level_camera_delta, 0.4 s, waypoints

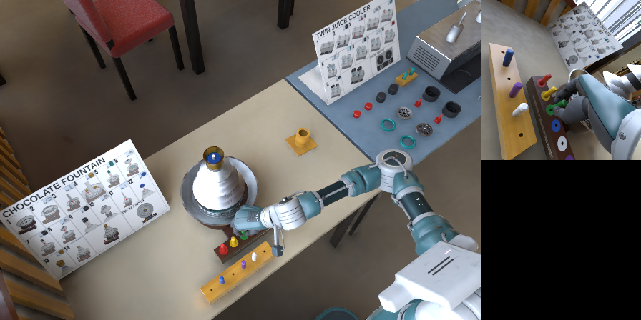R -23 1128 408, -13 99 6, -98 -14 16, 5, tips 15 35 124, 23 53 125, 7 56 125, -10 43 56, -22 42 51. Base. Camera 1222, -3 86 51, 100 3 0

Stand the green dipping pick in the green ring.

R500511500500500500495t499510497i499498499m499492497r499499500l500500501 B500500500
